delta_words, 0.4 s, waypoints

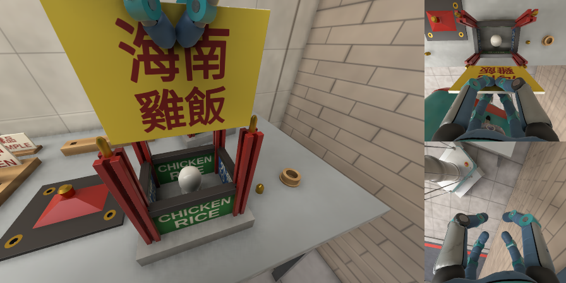R 436 -16 -2, 0 100 0, 98 0 -18, 37, tips 0 -25 123, 25 0 124, 0 25 123, -25 0 123. L -27 -9 127, -1 100 0, 47 0 88, 5, tips 0 10 123, 10 0 123, 0 -9 123, -10 0 123. Base. Head 15 35. Camera 308, 0 57 82, 100 0 0

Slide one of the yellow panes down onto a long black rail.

R right 0 open 1t500499500i501500500m500500500r500500500 L left 1 down 9 close 5t501490495i485502492m502513493r510502495 B500500500 E500500
